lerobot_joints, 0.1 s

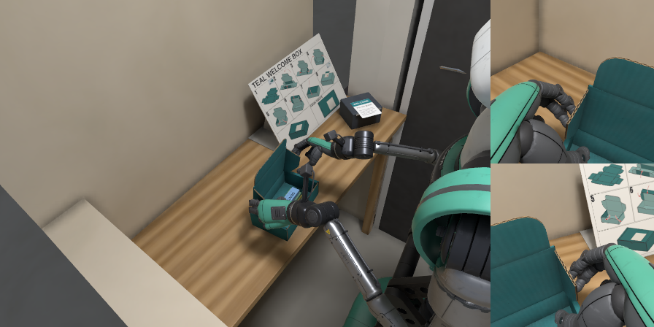R joints -1 17 -27 120 -19 -60 92, 483 -86 122, 49 50 -71, 75 -66 6, 34, tips 15 23 124, 23 76 124, 6 69 125, -10 41 63, -22 40 57. L joints -3 17 -24 121 -16 -57 90, 483 93 127, 49 -52 -70, -76 -64 -6, 36, tips 15 -23 124, 24 -78 122, 6 -70 125, -10 -40 64, -22 -40 57. Torso joints 330. Base. Camera 108 590 910, 47 -54 -70, -82 -55 -13
{"right_j1.pos": -1.4, "right_j2.pos": 16.5, "right_j3.pos": -26.8, "right_j4.pos": 120.3, "right_j5.pos": -18.6, "right_j6.pos": -59.6, "right_j7.pos": 92.0, "right_grip.pos": 35, "right_thumb_x.pos": 15.2, "right_thumb_y.pos": 23.5, "right_thumb_z.pos": 124.5, "right_index_x.pos": 22.8, "right_index_y.pos": 75.5, "right_index_z.pos": 123.5, "right_middle_x.pos": 5.8, "right_middle_y.pos": 69.3, "right_middle_z.pos": 125.4, "right_ring_x.pos": -9.7, "right_ring_y.pos": 40.7, "right_ring_z.pos": 62.7, "right_little_x.pos": -21.7, "right_little_y.pos": 39.7, "right_little_z.pos": 57.3, "left_j1.pos": -2.9, "left_j2.pos": 16.7, "left_j3.pos": -24.4, "left_j4.pos": 121.3, "left_j5.pos": -16.2, "left_j6.pos": -57.0, "left_j7.pos": 89.7, "left_grip.pos": 38, "left_thumb_x.pos": 15.4, "left_thumb_y.pos": -23.1, "left_thumb_z.pos": 124.0, "left_index_x.pos": 23.6, "left_index_y.pos": -77.8, "left_index_z.pos": 122.0, "left_middle_x.pos": 6.1, "left_middle_y.pos": -70.4, "left_middle_z.pos": 125.3, "left_ring_x.pos": -10.1, "left_ring_y.pos": -40.4, "left_ring_z.pos": 63.9, "left_little_x.pos": -22.1, "left_little_y.pos": -40.3, "left_little_z.pos": 57.2, "t1.pos": 330.5, "forward.pos": 0.0, "left.pos": 0.0, "turn_left.pos": 0.0}

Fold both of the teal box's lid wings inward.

{"right_j1.pos": -0.6, "right_j2.pos": 21.8, "right_j3.pos": -26.7, "right_j4.pos": 120.7, "right_j5.pos": -9.2, "right_j6.pos": -56.9, "right_j7.pos": 86.5, "right_grip.pos": 32, "right_thumb_x.pos": 15.7, "right_thumb_y.pos": 23.8, "right_thumb_z.pos": 124.4, "right_index_x.pos": 22.8, "right_index_y.pos": 68.5, "right_index_z.pos": 123.5, "right_middle_x.pos": 6.7, "right_middle_y.pos": 69.8, "right_middle_z.pos": 125.4, "right_ring_x.pos": -9.7, "right_ring_y.pos": 40.8, "right_ring_z.pos": 63.9, "right_little_x.pos": -21.3, "right_little_y.pos": 39.4, "right_little_z.pos": 58.4, "left_j1.pos": -1.6, "left_j2.pos": 21.8, "left_j3.pos": -24.5, "left_j4.pos": 121.5, "left_j5.pos": -6.7, "left_j6.pos": -55.6, "left_j7.pos": 84.5, "left_grip.pos": 33, "left_thumb_x.pos": 15.3, "left_thumb_y.pos": -24.0, "left_thumb_z.pos": 124.0, "left_index_x.pos": 23.6, "left_index_y.pos": -70.8, "left_index_z.pos": 123.0, "left_middle_x.pos": 6.2, "left_middle_y.pos": -69.0, "left_middle_z.pos": 125.1, "left_ring_x.pos": -10.1, "left_ring_y.pos": -40.4, "left_ring_z.pos": 65.9, "left_little_x.pos": -21.7, "left_little_y.pos": -39.9, "left_little_z.pos": 58.1, "t1.pos": 330.4, "forward.pos": 0.0, "left.pos": 0.1, "turn_left.pos": 0.0}
